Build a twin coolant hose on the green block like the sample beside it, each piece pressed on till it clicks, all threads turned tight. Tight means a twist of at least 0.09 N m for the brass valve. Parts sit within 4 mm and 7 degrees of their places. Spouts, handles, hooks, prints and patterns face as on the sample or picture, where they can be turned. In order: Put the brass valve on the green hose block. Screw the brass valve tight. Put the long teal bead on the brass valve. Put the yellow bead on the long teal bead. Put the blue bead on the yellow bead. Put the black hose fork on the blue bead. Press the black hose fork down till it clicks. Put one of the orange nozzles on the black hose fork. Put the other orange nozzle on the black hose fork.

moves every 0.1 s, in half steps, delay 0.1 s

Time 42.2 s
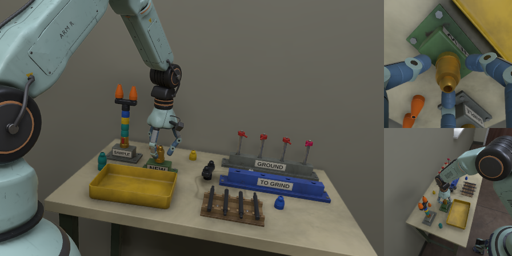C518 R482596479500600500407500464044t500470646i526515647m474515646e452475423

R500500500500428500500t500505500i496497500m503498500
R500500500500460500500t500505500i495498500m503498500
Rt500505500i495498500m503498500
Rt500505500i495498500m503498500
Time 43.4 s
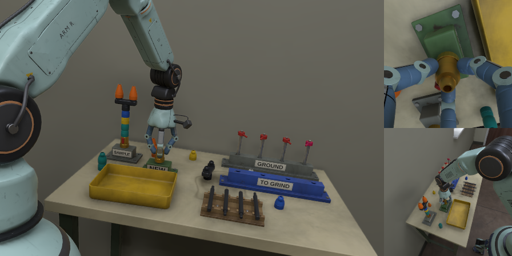C518 R483596478500600500408500461024t500480647i517510647m483511646e452475423

R500500502500610502500t500508497i489493495m510494495
R500500502500610500500t500509496i488493494m511493495
R500500500500608500500
R500500500500610502500i487493494
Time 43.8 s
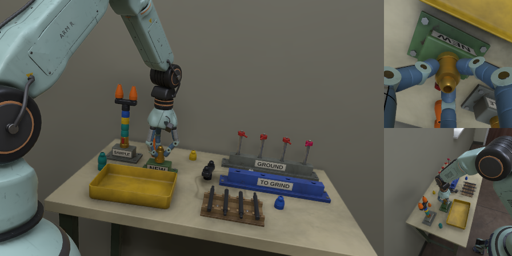C518 R482596479500600500408500540023t500480646i517509647m483510646e452475423

R500500500500610502500
R500500500500608502500
R500500500500610502500
R502500500500610502500
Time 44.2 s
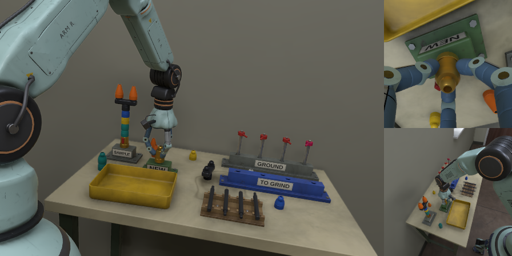C518 R482596479499600500467499594023t500481646i516509647m483510646e452475423

R502500500500610500500
R500500500500608500500
R500500500500610502500
R500500500500608502500
